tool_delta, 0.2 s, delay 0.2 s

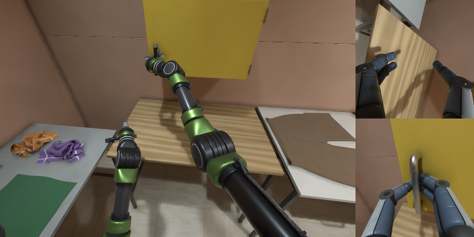R -116 245 801, -14 0 99, 99 0 14, 0, tips 0 1 141, 12 2 144, -12 1 145. L -259 554 549, -32 62 72, -8 -77 63, 76, tips 0 47 146, 12 -45 147, -12 -45 147. Base. Head 7 39. Camera 1475, 0 63 78, 100 0 0

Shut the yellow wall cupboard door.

R501501507500500500501t500515493i500486493m500486493 L500500500500500500501t500499500i500500500m500500500 B500500500
